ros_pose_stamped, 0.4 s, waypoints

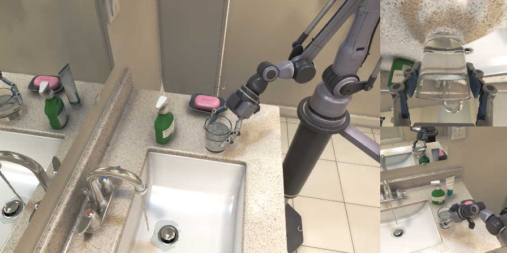R 372 -119 56, 67 -4 -74, 6 100 0, 75. Camera 799 312 751, -41 -54 -74, -81 59 2
pose: {position: {x: 0.3723, y: -0.1190, z: 0.0556}, orientation: {x: 0.026, y: 0.932, z: -0.011, w: 0.362}}
gripper: {position: 0.0754}

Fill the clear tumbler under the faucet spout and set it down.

pose: {position: {x: 0.3721, y: -0.1190, z: 0.0491}, orientation: {x: 0.026, y: 0.932, z: -0.011, w: 0.360}}
gripper: {position: 0.0620}
